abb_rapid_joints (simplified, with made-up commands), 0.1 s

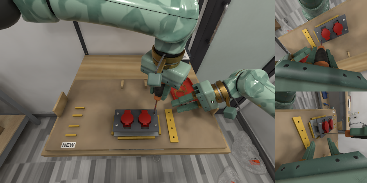R joints 34 55 -33 118 126 -78 59, 400 -145 119, -1 82 -57, -2 57 82, 42. L joints 119 1 -101 94 139 -94 80, 397 -66 201, 1 1 -100, 61 80 1, 31. Torso joints 318. Base. Head 0 50. Camera 150 0 500, 64 0 -77, 0 -100 0
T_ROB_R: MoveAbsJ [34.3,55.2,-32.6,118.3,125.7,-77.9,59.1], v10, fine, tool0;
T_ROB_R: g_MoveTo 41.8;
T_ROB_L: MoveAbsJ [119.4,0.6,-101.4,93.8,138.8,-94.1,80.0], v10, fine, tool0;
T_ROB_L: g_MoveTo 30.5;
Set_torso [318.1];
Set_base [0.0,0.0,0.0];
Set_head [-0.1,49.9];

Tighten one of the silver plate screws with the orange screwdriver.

T_ROB_R: MoveAbsJ [34.4,55.1,-32.6,118.3,125.7,-77.9,59.1], v10, fine, tool0;
T_ROB_L: MoveAbsJ [113.1,1.6,-95.5,93.9,136.1,-101.6,54.1], v300, fine, tool0;
T_ROB_L: g_MoveTo 0.0;
Set_base [0.0,0.1,0.0];
